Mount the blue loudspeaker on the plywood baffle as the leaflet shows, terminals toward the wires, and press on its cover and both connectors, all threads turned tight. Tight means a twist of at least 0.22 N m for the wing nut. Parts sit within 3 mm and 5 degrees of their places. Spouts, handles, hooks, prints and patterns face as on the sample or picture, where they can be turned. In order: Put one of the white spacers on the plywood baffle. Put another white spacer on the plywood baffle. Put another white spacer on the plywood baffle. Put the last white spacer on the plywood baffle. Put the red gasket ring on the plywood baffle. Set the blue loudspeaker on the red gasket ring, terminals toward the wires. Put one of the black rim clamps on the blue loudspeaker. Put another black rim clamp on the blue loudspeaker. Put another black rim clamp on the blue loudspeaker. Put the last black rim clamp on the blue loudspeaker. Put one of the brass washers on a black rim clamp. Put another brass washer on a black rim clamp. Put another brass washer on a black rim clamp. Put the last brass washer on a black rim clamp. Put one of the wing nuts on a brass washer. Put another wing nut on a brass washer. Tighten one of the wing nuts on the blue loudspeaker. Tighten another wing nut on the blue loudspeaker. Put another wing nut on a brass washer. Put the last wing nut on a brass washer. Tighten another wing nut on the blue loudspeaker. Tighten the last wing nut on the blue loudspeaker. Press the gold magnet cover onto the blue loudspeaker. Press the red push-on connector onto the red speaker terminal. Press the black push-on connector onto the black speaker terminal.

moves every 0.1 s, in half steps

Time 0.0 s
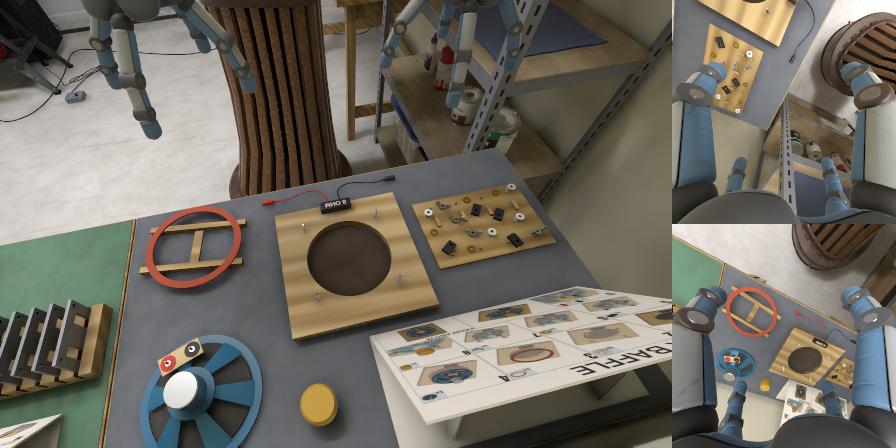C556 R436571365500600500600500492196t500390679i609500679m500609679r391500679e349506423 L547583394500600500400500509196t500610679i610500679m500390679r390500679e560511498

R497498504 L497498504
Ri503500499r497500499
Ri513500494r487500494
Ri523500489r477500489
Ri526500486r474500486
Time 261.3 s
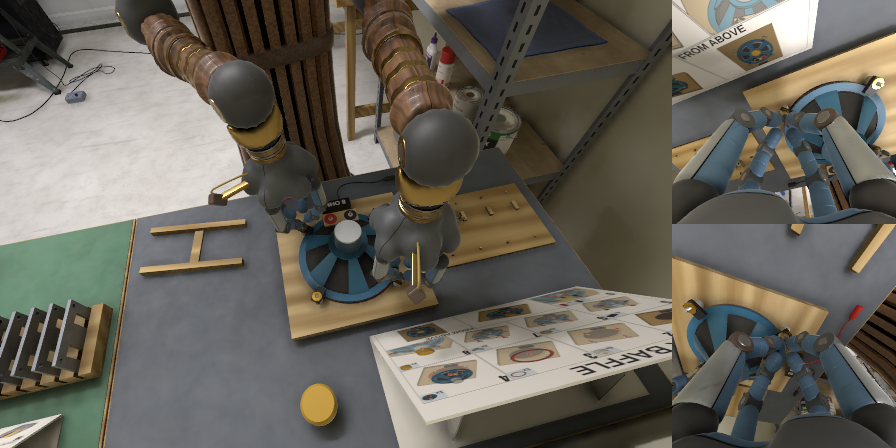C556 R476632344513599504513494599017t500482679i518500679m500518679r482499679e403572423 L525632315499600500427500431016t500518679i518500678m500482679r482500679e515560419

R499498502488420498500 L499498504499420498500
R499498502494456498500 L499498504500456500500
L501498502500488500500
hold
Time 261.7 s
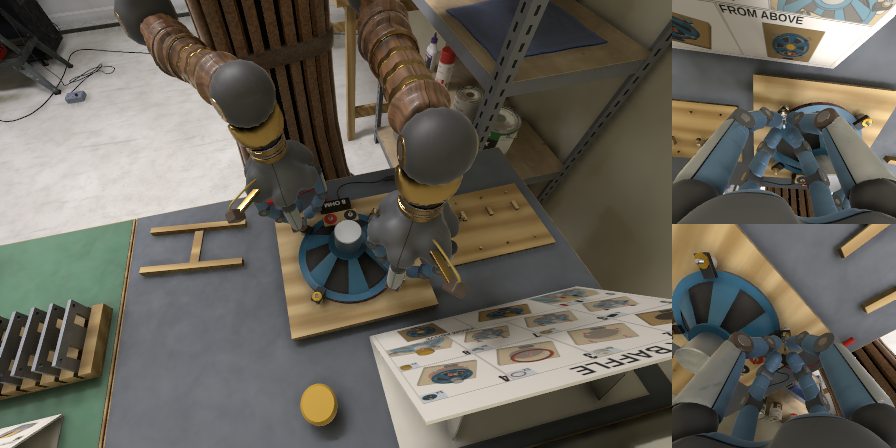C556 R476632344512599504476499597017t500482679i518500679m500518679r482499679e402572423 L525632315500600500458500409016t500518679i518500678m500482679r482500679e513560419

L499498502500500500500
L499498502
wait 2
R499524502498492499500 L501524502500494500500
R501544502 L501546502
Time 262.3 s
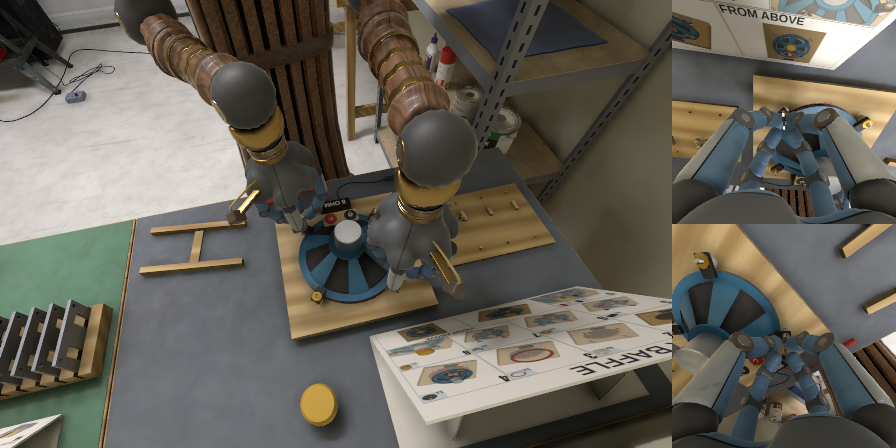C556 R476635344512599504474500597017t500482679i518500679m500518679r482499679e402572423 L525634315500600500460500408016t500518679i518500678m500482679r482500679e513560418

R502532501502530501500 L499534502500530500500
R500508500508572502500 L499508502498572499500
R499500504512590502500 L499498504498592499500
R501498504512592502500 L501498504500594500500
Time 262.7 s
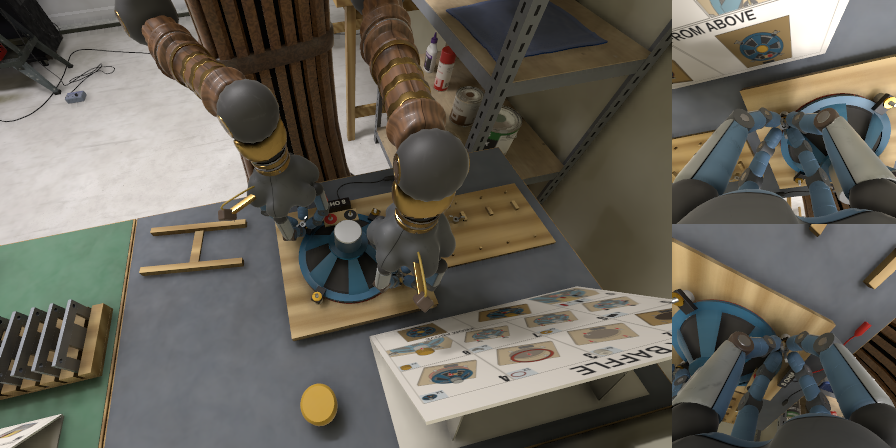C556 R476639344513599504517494598018t500481679i518500679m501519679r482499679e402572424 L525639315500600500424500435016t500518679i518499679m500482679r482501679e515560419

R501498502511592503500m498499500 L501498502500592500500r500498499
R499500502511592503500t500501499 L499498502499592502500
R499500502511592503500 L499498502499594502500
R501498502511594503500t500501499 L501498502500594500500i499502500
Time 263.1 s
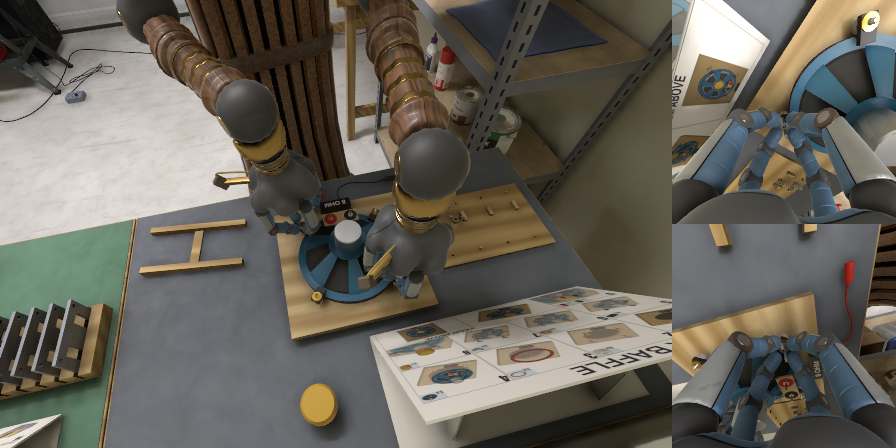C556 R476639344513599504577488562019t500481679i518500679m501519679r482499679e403572424 L524639315500600500400500501016t500518679i519499679m500482679r481501679e518560419

R501498502511594503500m498499499 L501498502500594500500r501498500
R499498502511592503500 L501498502500594500500i499502500r501497500
R499498502512592502500t500502499 L502498501500592500500i499502500
R501498502512592502500m497498499 L502498501500592500500
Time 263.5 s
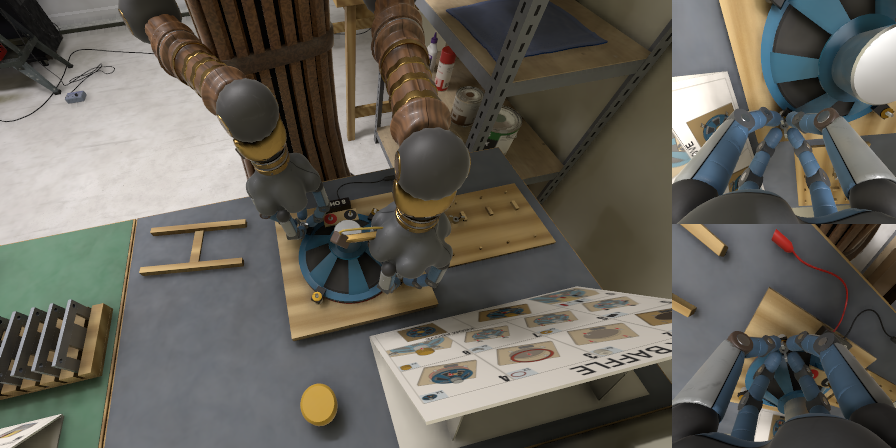C556 R476639344513599503599487494019t500481679i518500679m501519679r482499679e404572425 L525639315500600500426500567016t500518679i519500679m500482679r481501679e521560419

R500498500511592503500 L499498502500594500500
R500498500511594503500 L499498502500594500500
R499500502511594503500 L502498501500592500500
R499500502511592503500 L501498502500592500500i499501499r501497499
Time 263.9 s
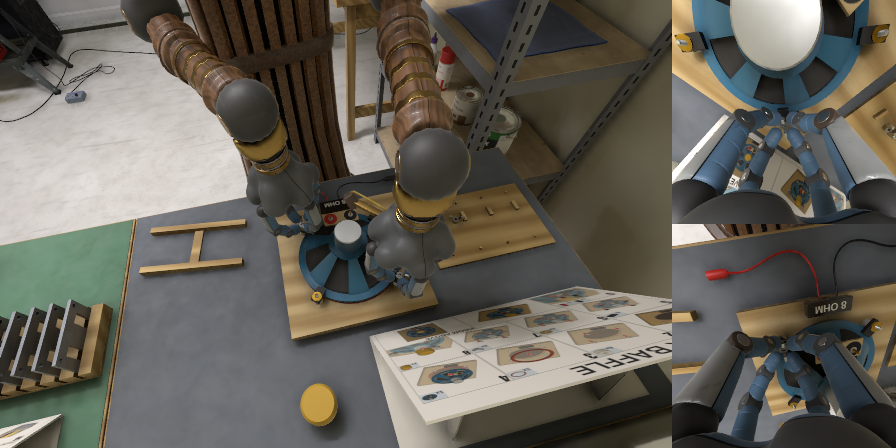C556 R476639344513599503570493429017t500482679i518500679m500518679r482499679e405572426 L525639315500600500489500599016t500518679i519501679m500482679r481500679e524560419

R499498502512592502500m498499500 L499498502500592500500
R499498502510592501500m498499500 L499498502500594500500
R499500502510592503500t500502500 L499498502500594500500
R499500502511594503500m498499500 L499498502500592500500
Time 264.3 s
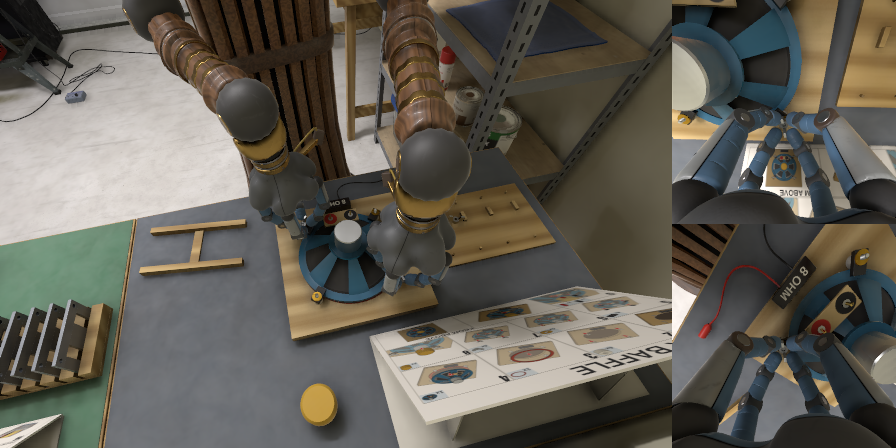C556 R476639344513599503506502400017t500482679i518500679m500518679r482499679e405572426 L525639315500600500558500582016t500518679i519500679m500482679r481499679e526560419

R501498502512594502500 L499498502500592500500i498500499r501498500
R499498502512592502500 L501498502500594500500
R499498502512592502500m499499500 L501498502500594500500
R499500502511592503500t500501499 L499498502500594500500r501499500
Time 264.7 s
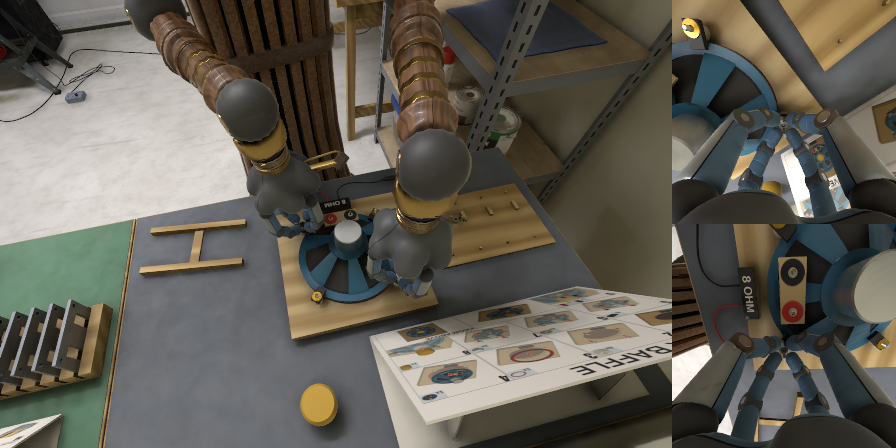C556 R476639344513599503439510422017t500482679i518500679m499518679r482499679e406572427 L525639315500600500597500523016t500518679i519499679m500482679r481499679e529559419

R499500502511592503500 L499498502500592500500
R501498502512592502500 L499498502500592500500i497502499r502500500
R501498502510592501500m500500499 L499498502500592500500r502500499
R499480502506554502500 L501480502500554500500
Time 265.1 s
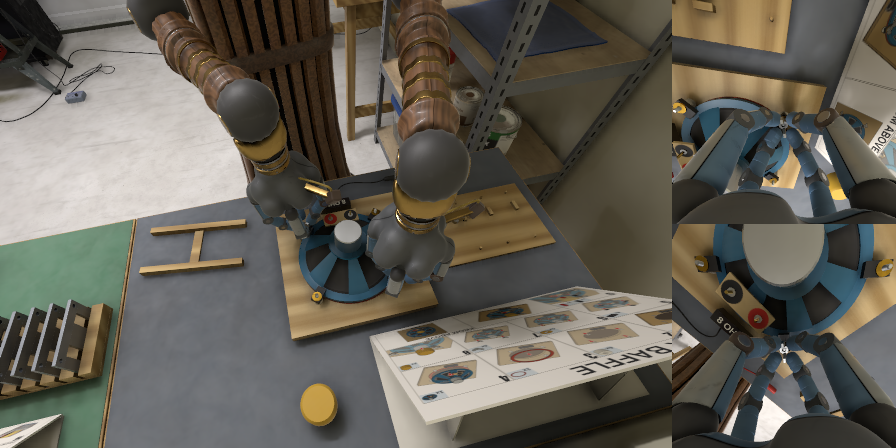C556 R477639344513599503402513482017t500482679i518500679m499519679r482499679e407572428 L524639315500600500588500453016t500518679i519499679m500482679r482499679e533559418

R499458502500500500500m500499499 L501456502500498500500
R499460502494454498500 L499460502498452499500r501500499
R499482502490422499500t500499500 L497484503500424500500i500500499r499501500
R499498502488410498500m501500500 L499498502500410500500i501499501
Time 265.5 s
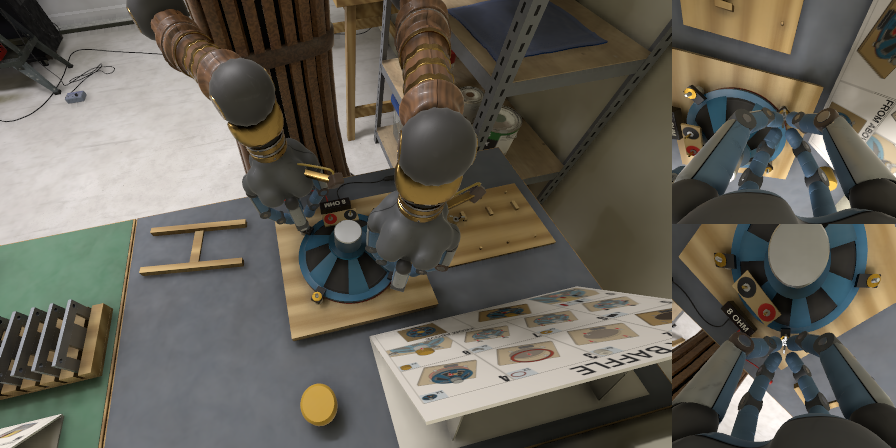C556 R476632344513599503411512456016t500483678i518500679m499518678r482499679e407572427 L525632315500600500598500478016t500518679i516501678m500482679r483499678e532559419

R499500502489408497500 L500498500500406500500i502499501
R501500502489408497500 L499500502500408500500
R500498500488408498500 L499500502500408500500
R499498502488408498500 L499498504500408500500
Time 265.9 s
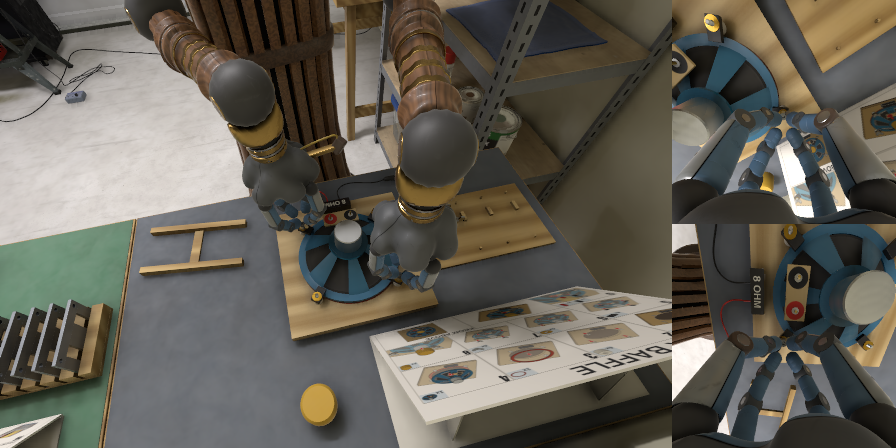C556 R477632344513599503462507408017t500482678i518500679m500518678r482499679e406572427 L525632315500600500587500549016t500518679i518500679m500482679r482500679e528560419

R499500502489410497500 L499498504500408500500
R501500502489410497500 L499498502500408500500
R499498502488408498500 L499498502500408500500
R499498502488408498500 L499498502500408500500
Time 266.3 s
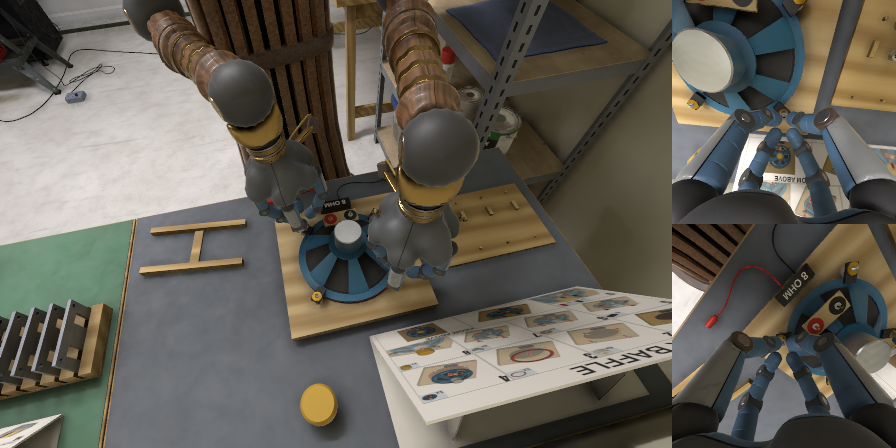C556 R476632344513599503532498405017t500482678i518500679m500518678r482499679e405572426 L525632315500600500534500594016t500518679i518500679m500482679r482500679e525560419

R499498502488408498500 L499500502500408500500
R499498502488408498500 L499500502500408500500
R501500502488410498500 L501498502500408500500
R499500502489410497500 L501498502498408499500
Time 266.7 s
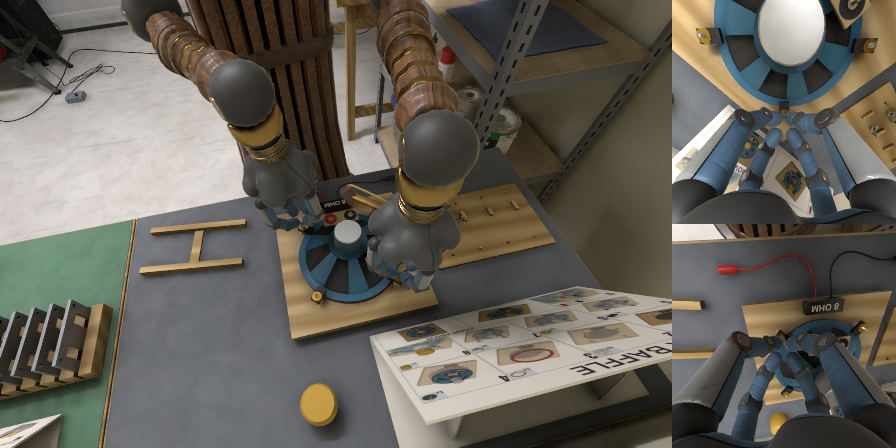C556 R477632344513599503586490449017t500482678i518500679m500518678r482499679e405572426 L525632315499600501464499593016t500518679i518500679m500482679r482500679e523560419

R499498502489408497500 L499498502498408499500
R501498502488408498500 L499498502500408500500
R501498502488408498500 L499498502500408500500
R499498502488408498500 L499498502500408500500
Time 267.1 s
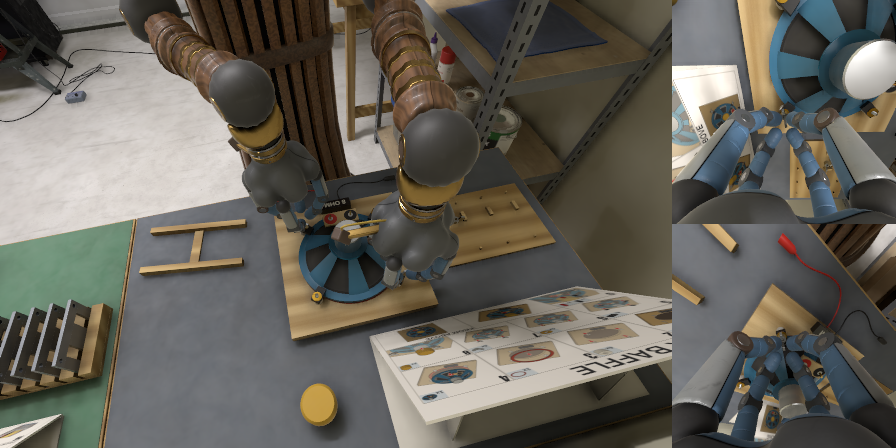C556 R477632344513599503597487519017t500482678i518500679m500518678r482499679e404572425 L525632315500600500411500546016t500518679i518500679m500482679r482500679e520560419

R499498502489410497500 L499498502500408500500
R499500502489410497500 L499498502500408500500
R499500502488408498500 L501498502500408500500
R499498502488408498500 L501498502500408500500
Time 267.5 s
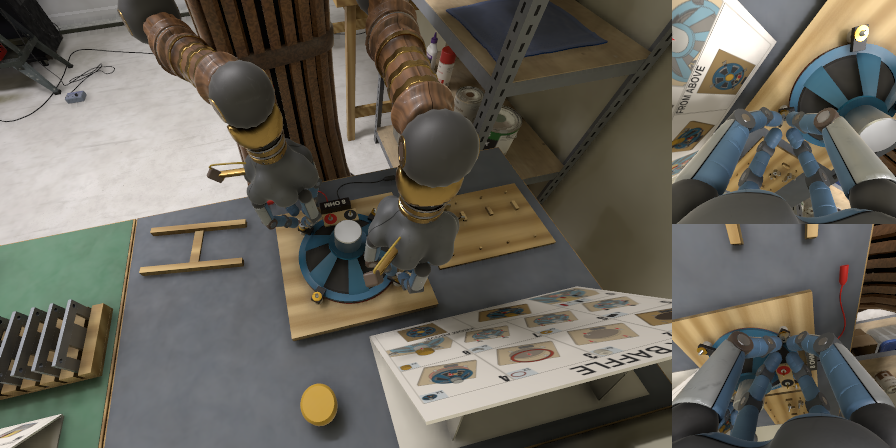C556 R476632344513599504561489579017t500482678i518500679m500518678r482499679e404572424 L525632315499600500403499476016t500518679i518500679m500482679r482500679e517560419

R501498502489408497500 L499498502501408498500
R501498502489408497500 L499498504501408498500
R499498502488410498500e493500489 L499498504498408499500
R499498502488424498500 L499500502498422499500
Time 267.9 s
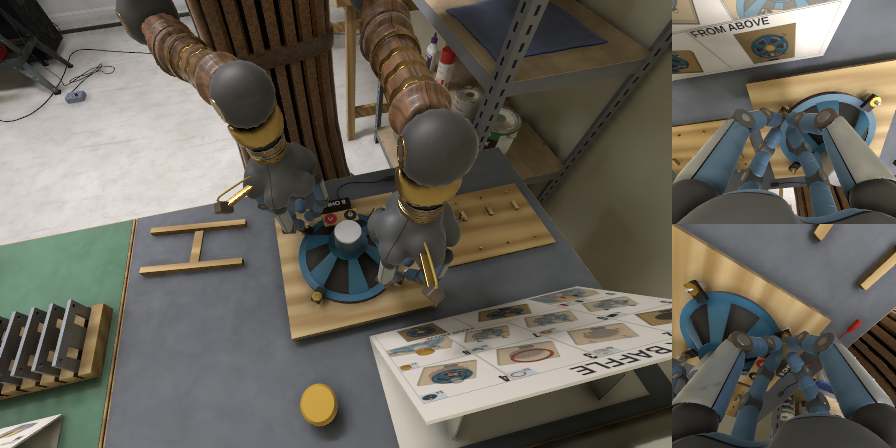C556 R476632344512599504494497600017t500482678i518500679m500518678r482499679e403572423 L525632315500600500443500418016t500518679i518500679m500482679r482500679e514560419

R501500502494460498500 L499498502500460500500
R499500502 L499498502500490500500
R499498502500500500500
hold
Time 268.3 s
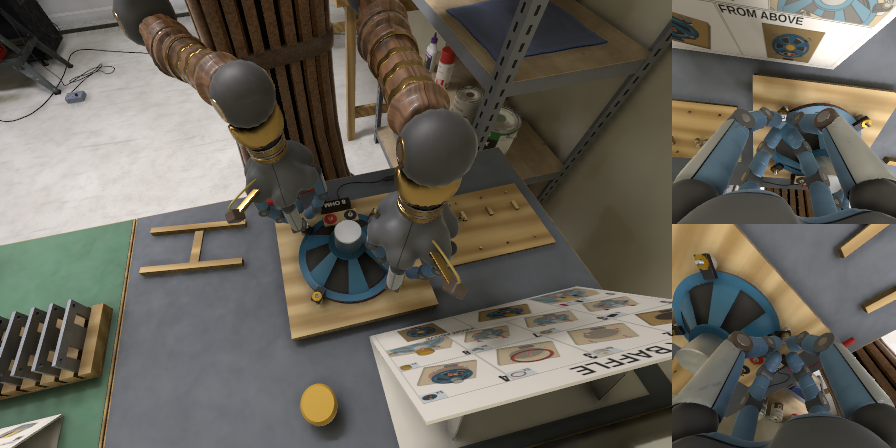C556 R476632344512599504476500597017t500482678i518500679m500518678r482499679e402572423 L524632315500600500459500409016t500518679i518500679m500482679r482500679e513560419

hold
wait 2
R501526502 L501522504
R501548502500506500500 L501544504500506500500
R501532502504540501500 L501532502500540500500
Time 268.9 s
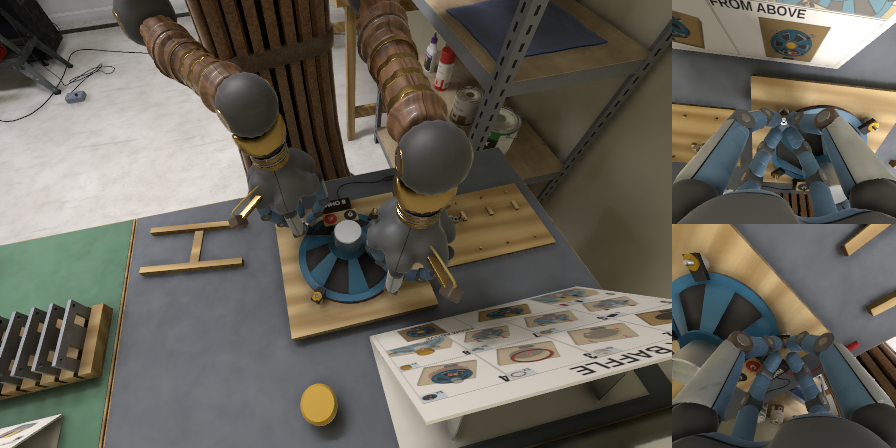C556 R476638344512599504478499598017t500482678i518500679m500518678r482500679e402572423 L525638315500600500457500410016t500518679i518500679m500482679r482500679e513560419

R501508502508576502500 L502508501498578499500
R499500502512592502500 L501498502498594499500
R499498502512594502500r500499500 L501498504500594500500m502500500
R501498502511594503500 L499500502500594500500
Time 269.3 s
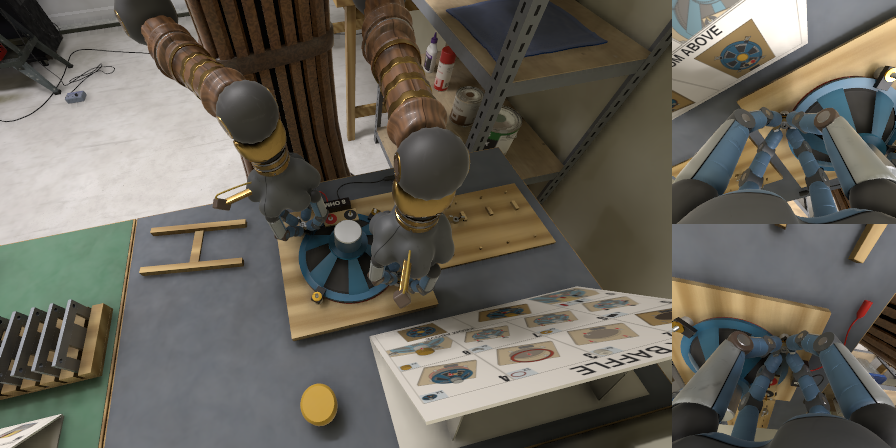C556 R477639344513599504542491590017t500482678i519499679m500518678r481501679e402572424 L525639315500600500410500455018t500519679i518500679m499482679r482500679e516560419

R499500502511596503500i499501500 L499500502500596500500m502500499
R499498502511596503500 L501498502500596500500t500499499
R499498502511594503500i498502500r501498500 L501498502500596500500m503500499
R501498502512594502500 L499498502502594501500
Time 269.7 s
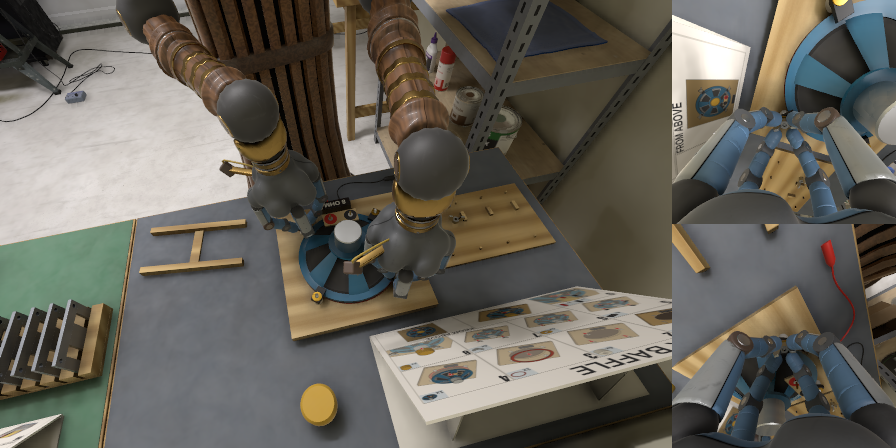C556 R476639344513599503592487538017t500482678i519499679m500518678r481501679e403572424 L525639315500600500404500528018t500519679i518500679m500481678r482500679e519560419

R501498502512594502500i498502499 L499498502502594501500m502501500
R501500502511594503500r501498499 L502498501499596502500
R499500502511594503500r501498499 L501498502499596502500
R501498502512594502500 L501498502500594500500
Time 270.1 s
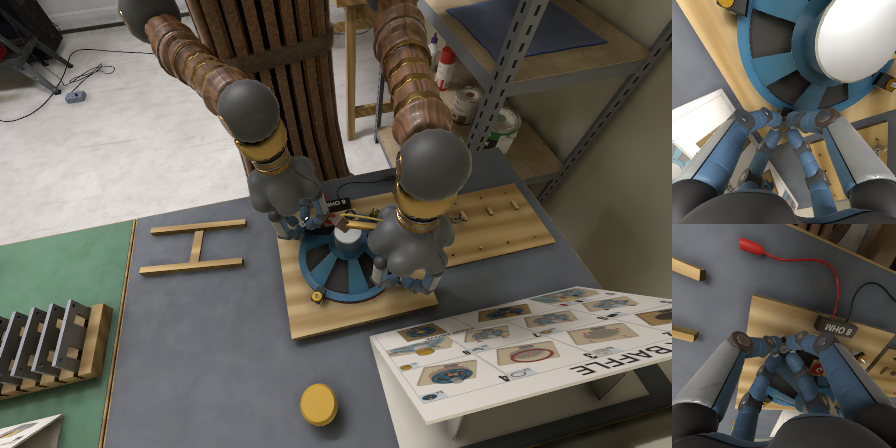C556 R477639344513599503593489465017t500482678i519499679m500518678r482500679e404572425 L525639315500600500448500585018t500519679i518500679m501481679r482500679e522560419

R499498502512594502500i498503498 L501498502500594500500m501501500
R499498502512594502500 L499498502500596500500
R499498502512594502500 L499498502500596500500
R501498502511594503500i498502499 L501498502500594500500t500498499
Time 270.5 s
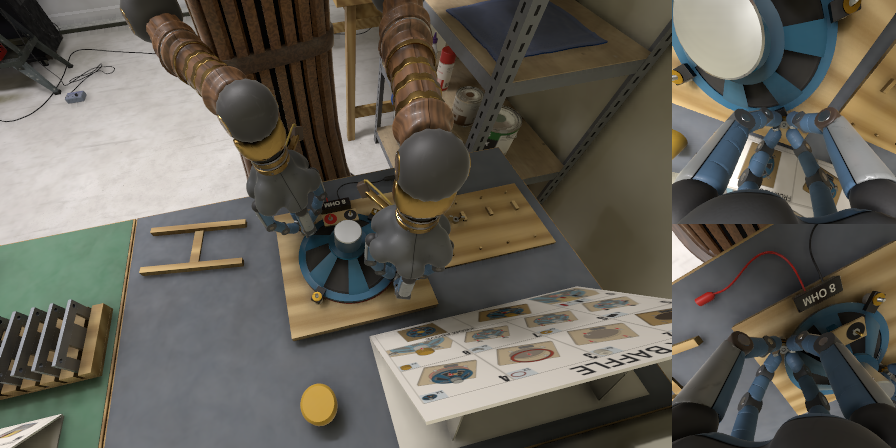C556 R477639344513599503546496411017t500482678i518500678m500518678r482500679e404572426 L525639315500600500519500598018t500519679i518500679m501482679r482500679e525560419

R501498502511594503500 L501498502500594500500m500501500
R500498500512594502500 L501498502500596500500
R499498502512596502500i499501500 L501498502500596500500
R499498502511596503500r502499499 L499498502500594500500
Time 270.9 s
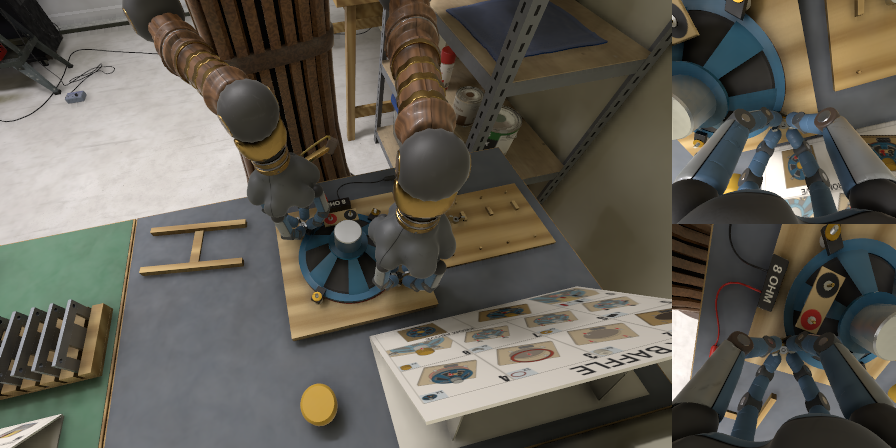C556 R477639344513599503474506404017t500482678i518500678m500518678r481500679e405572426 L525639315500600500580500560017t500518679i518500679m500481680r482500679e528560419

R499500502511594503500 L500498500500594500500
R499500502512594502500 L500498500500596500500m501502499
R499498502512594502500 L501498502500596500500
R499498502511594503500i499501500 L501498502500594500500t500499500
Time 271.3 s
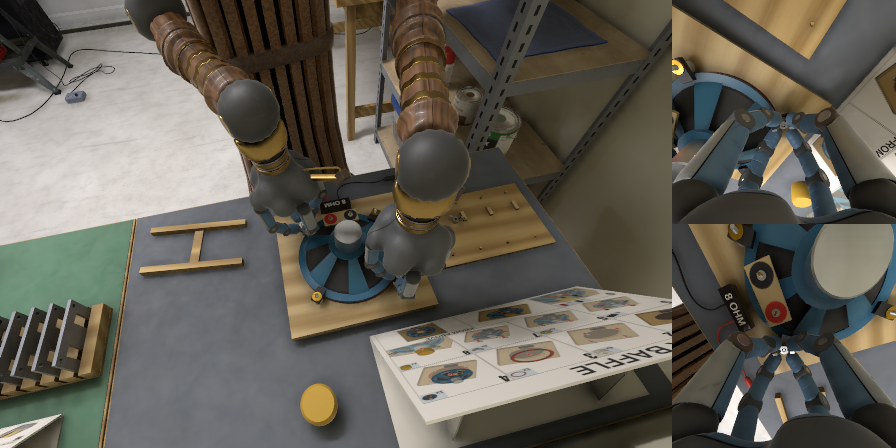C556 R477639344513599503417512446017t500482678i518500679m500518678r481500679e406572427 L525639315500600500599500490017t500518678i518500679m500481679r482500679e531559419

R501498502511594503500 L499498502500594500500
R501484502506560502500 L499482502500560500500
R499460502500504500500r503499499 L499458502500506500500m501502498
R499458502494456498500 L499458502500458500500
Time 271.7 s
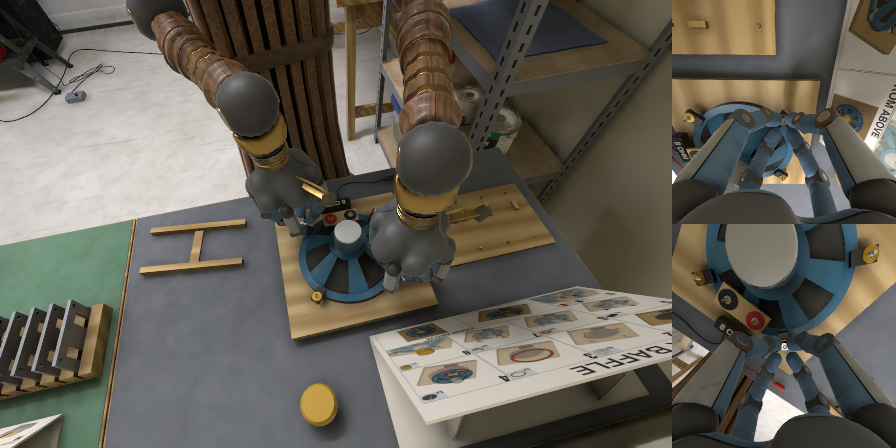C556 R477635344512599503402513484017t500482678i518501679m500518678r482499678e407572427 L525635315500600500587500451016t500517679i518500679m500482679r482500679e533559419

R501480502490426497500r501500500 L499480504500424500500t500501500m500500499
R501496502490412497500i501499500r499501501 L499496504500410500500m500499501
R499500502490408499500r498501501 L499500502500408500500
R499500502488408498500 L500500500500408500500
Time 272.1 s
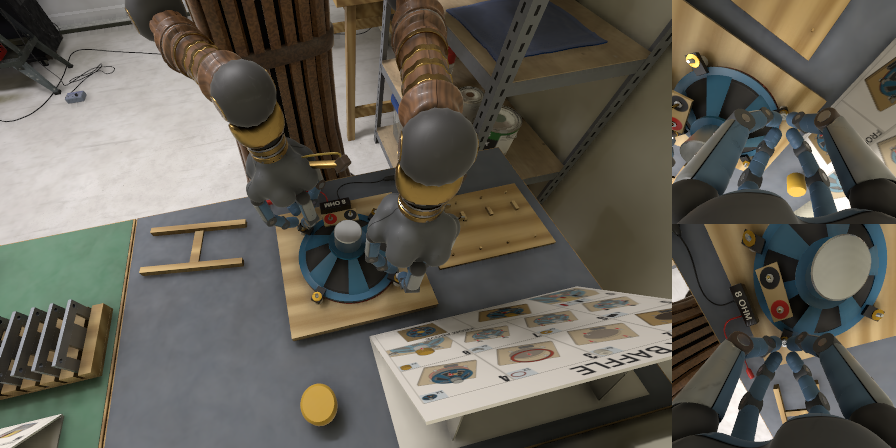C556 R477633344512599503431511428017t500482678i518500679m500518678r483500679e406572426 L525632315500600500599500513017t500518679i518500679m501482679r482500679e530559419

R499500502489408497500 L499500502500408500500
R499498502489408497500 L499498504500408500500m499500500
R499498502489408497500 L501498504500406500500
R499498502488410498500 L499498502500406500500
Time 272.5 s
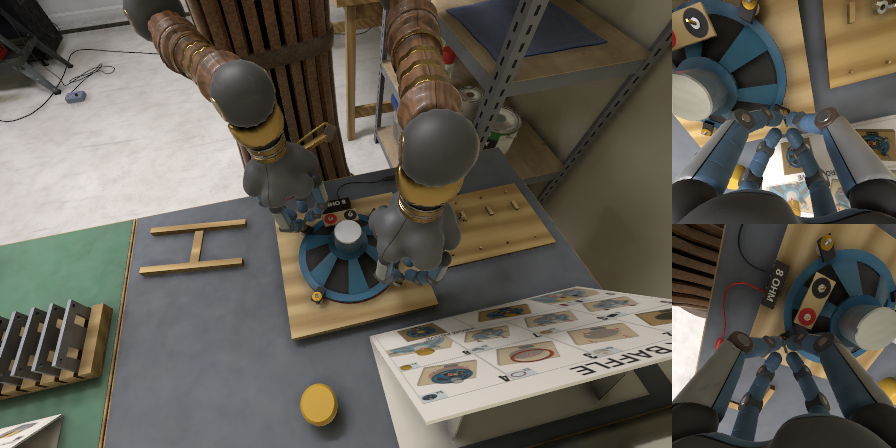C556 R477633344513599503496504400017t500482678i518500679m500518678r482500679e405572426 L525632315500600500566500575017t500518679i518500679m500482679r482500679e527560419

R499500502488410498500 L498498501500408500500
R500500500489408497500 L499498502500408500500
R499498502489408497500 L501500502500408500500
R499498502488408498500 L499498502500408500500
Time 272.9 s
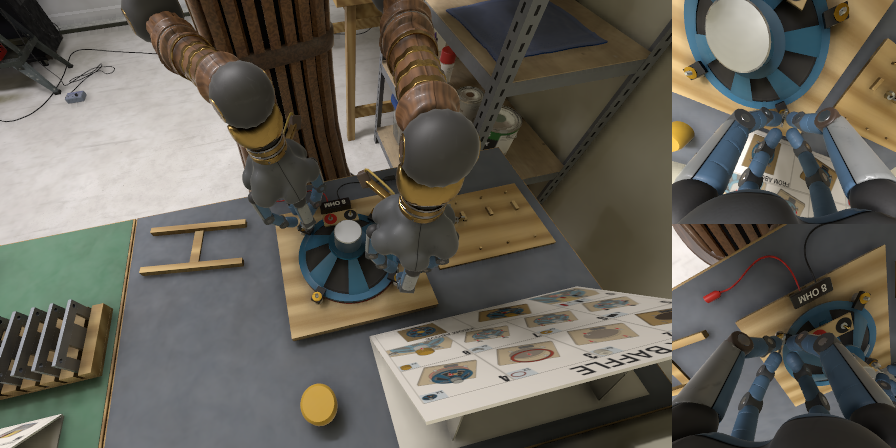C556 R477633344513599503562494422017t500482678i518500679m500518678r482500679e405572426 L525632315499600500500500600017t500518679i518500679m500482679r482500679e524560419

R499498502488408498500 L499498502498408499500
R501498502489410497500 L499498502499408498500
R501498502489410497500 L499498502500408500500
R499500502488408498500 L501498502500408500500
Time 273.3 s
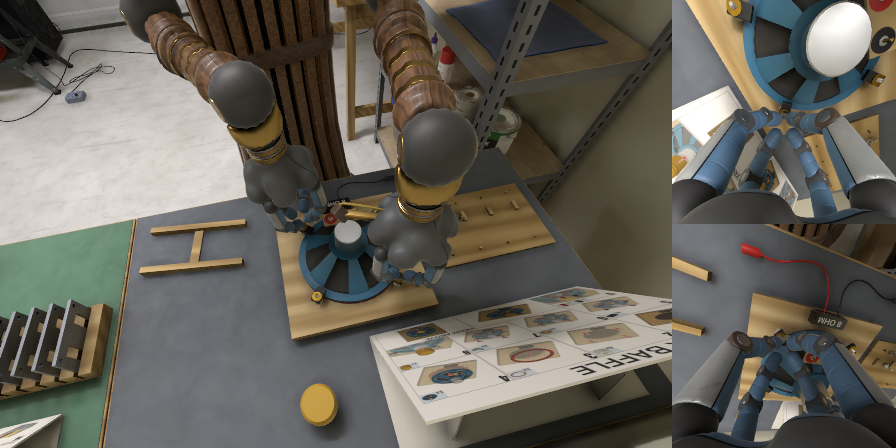C556 R477633344513599503597487481017t500482678i518500679m500518678r482500679e404572425 L525632315500600500434500575017t500518679i518500679m500482679r482500679e521560419

R499500502488408498500 L501498502500408500500
R501498502489408497500 L499498502500408500500
R501498502489408497500 L499498502500408500500
R499498502488410498500 L499498502498408499500
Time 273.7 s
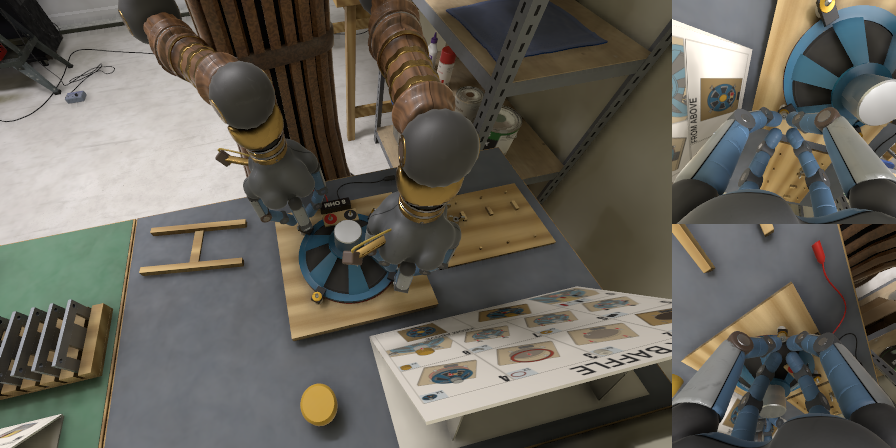C556 R477633344513599504585487551017t500482678i518500679m500518678r482500679e404572424 L525632315500600500401499513017t500518679i518500679m500482679r482500679e518560419

R499498502488410498500 L499498502498408499500
R501498502489408497500 L501498502500408500500
R499500502489408497500 L499498502500408500500
R499500502487408496500 L499498502500408500500
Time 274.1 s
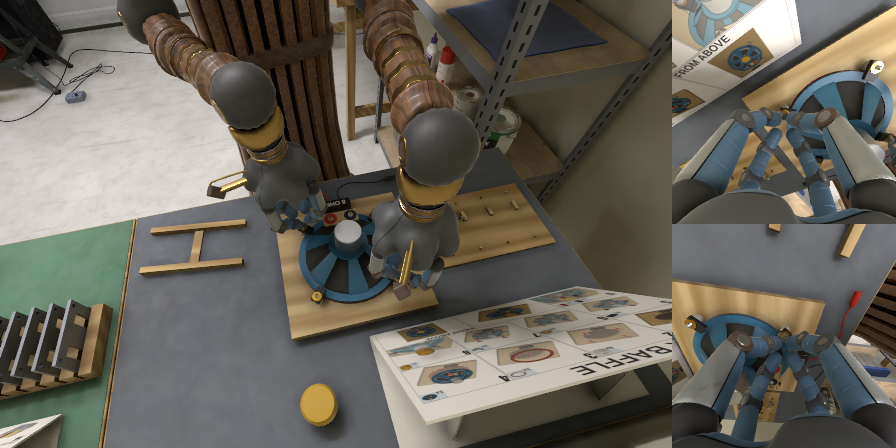C556 R477633344513599504530492595017t500482678i518500679m500518678r482500679e403572423 L525632315500600500417500444017t500518679i518500679m500482679r482500679e515560419

R501498504487408496500 L499498502500408500500
R499498502488422498500 L499498504500420500500
R499498502494456500500 L501500504501456498500
hold
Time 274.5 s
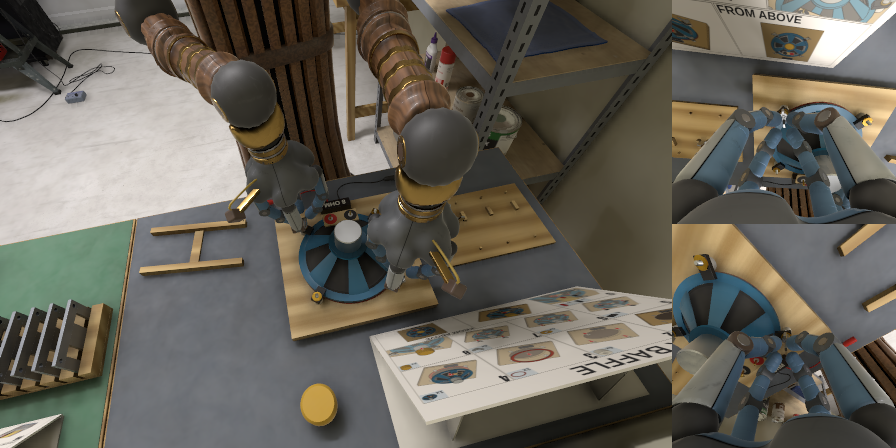C556 R477633344512599503476500597017t500482678i518500679m500518678r482500679e403572423 L525632315500600500458500409017t500518679i518500679m500482679r482500679e513560419

hold
hold
hold
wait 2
R499524502498494499500 L499524502500492500500
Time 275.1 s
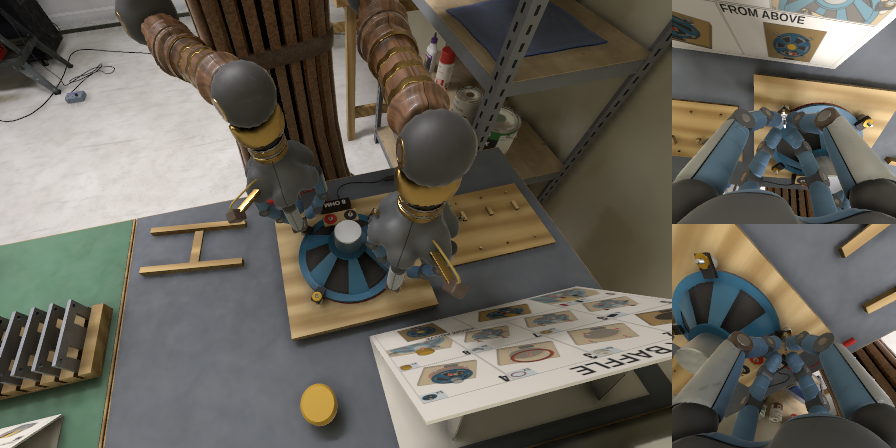C556 R477633344512599503476500597017t500482678i518500679m500518678r482500679e403572423 L525632315500600500458500409017t500518679i518500679m500482679r482500679e513560419

R499546502498488499500t500502500i497500500m500498500r503500500 L499546502500484500500t500497500i497500500m500503500r502500500
R499534502t500504500i495500500m500496500r505500500 L499534502t500495500i495500500m500505500r504500500
R502510501i495500500r506500500 L500508500t500495500i494500500r504500500
R501500502500498500500t500504500i494500499m500495500r506500499 Li494500500r505500500
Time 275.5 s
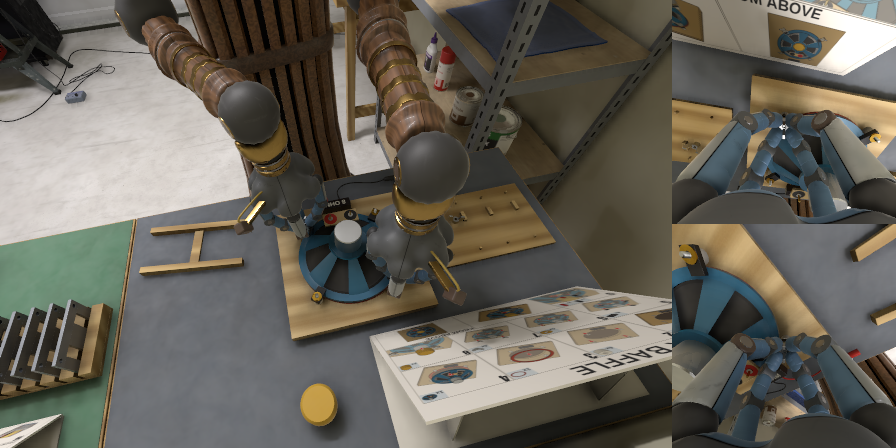C556 R477639344512599504471500596012t500485679i516500679m500516679r485500680e402572423 L525639315500600501465501406011t500515679i515500680m500484680r484500679e513559418

Rt500504500i500500499m500501500r501500499 Lt500498498i495500497m500505497r504500498
Rt500503498i493500496m500495497r507500496 L499500502t500492495i487500492m500513492r511500493
Rt500508495i485500491m500487492r515500491 Lt500486492i480500486m500521487r519500488
Rt500513491i477499486m499479487r522501486 Lt500485491i478501485m500522486r520500487
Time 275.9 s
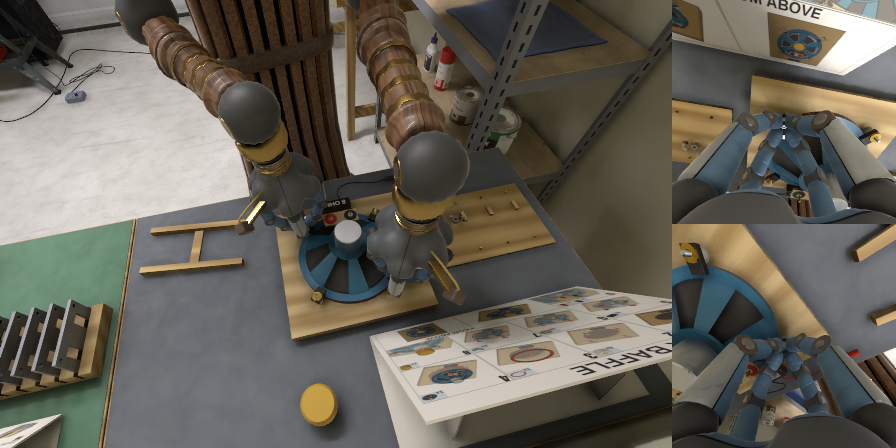C556 R477639344512599504470500595009t500487678i515500679m500515678r487500679e403572423 L525639315500600501465501406007t500513678i513499679m500486678r487501678e513559418

Ri476499486m499478487r522501486
Rt500513492i477500486m499480488 L499498502498498501500m498520488r514497491
Ri478500486r517504490 Li480503487m498519488
Ri479499486m499485491r518502489
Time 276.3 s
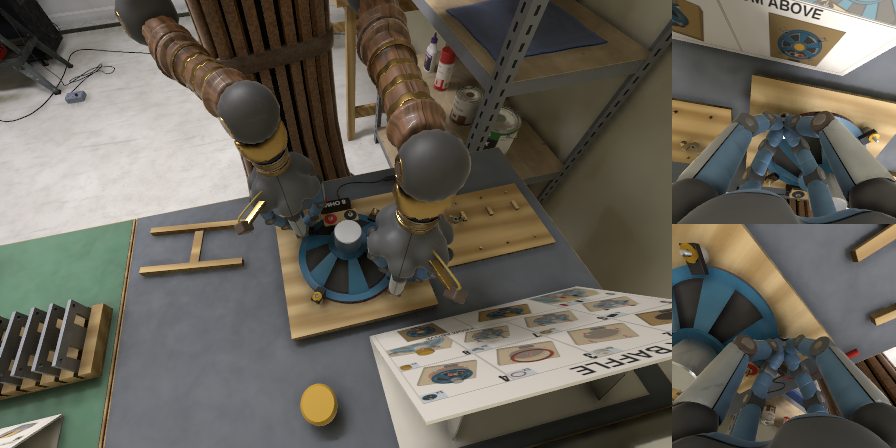C556 R476639344512599504470500595003t500487678i513501678m501510676r491498676e403572423 L525639315500600500466500406005t500512678i512499678m501488677r490501676e513560418

Rt500513492i479498486m499486491
Li480504487r516499490
Ri479497487m499485491 L499498502501512498500
L499498502501550498500
L499498502500582500500
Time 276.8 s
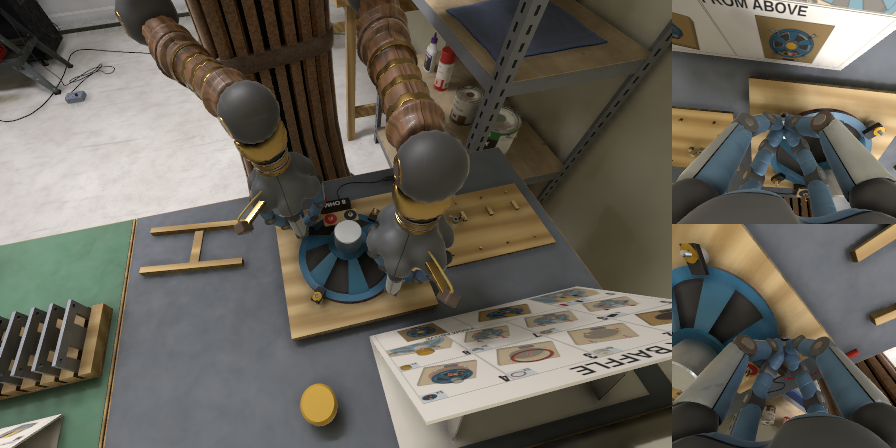C556 R476639344512599504470500595004t500487678i512501678m501510676r491498677e403572423 L525639315500600500450500413005t500512678i512499678m501488677r490502676e513560418

L499498502499594502500
Ri479497486r518502488 L499498502498596499500
Rt500513492i479496486 L499498502498594499500
L501498502500594500500i480505487m498518489
